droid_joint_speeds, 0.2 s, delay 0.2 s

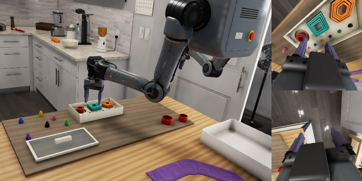R joints 22 3 20 89 -22 -99 1, 567 -378 184, 20 -5 -98, 0 -100 5, 94. L joints 7 -1 25 96 -21 -102 -50, 443 380 96, 1 1 -100, -72 -70 -1, 63. Torso joints 621. Base. Camera -602 975 608, 72 -61 -34, -61 -78 11

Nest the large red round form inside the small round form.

[0.00, 0.00, 0.00, -0.01, 0.00, 0.01, 0.00, 0.00, -0.51, -0.09, -0.52, 0.48, 0.20, 0.00, 0.29, 0.33, 0.003, 0.000, 0.000, 0.00]
